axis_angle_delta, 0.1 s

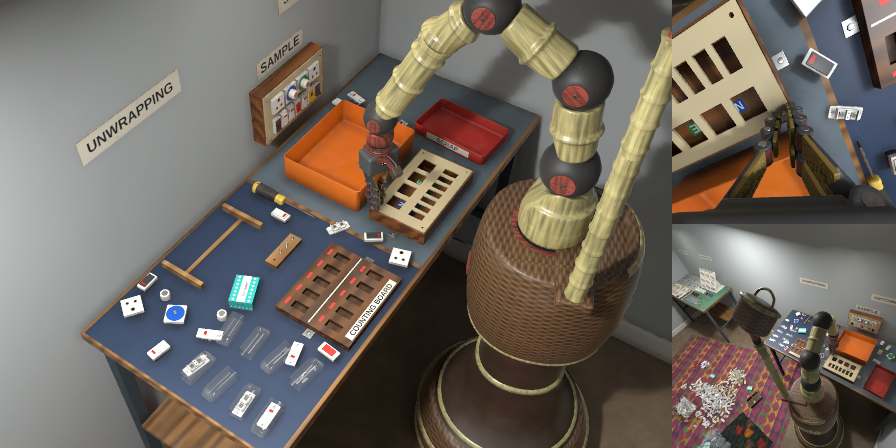R 462 -93 66, -1 1 -100, 70 71 0, 7. Base. Camera 249 1228 1474, 16 -64 -75, -97 -24 0

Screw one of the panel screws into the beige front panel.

position: -0.1 -0.2 -0.1; rotation: 0.00 -0.02 -1.00 30.0; gripper: 0.0
base: 0.0 0.0 0.0
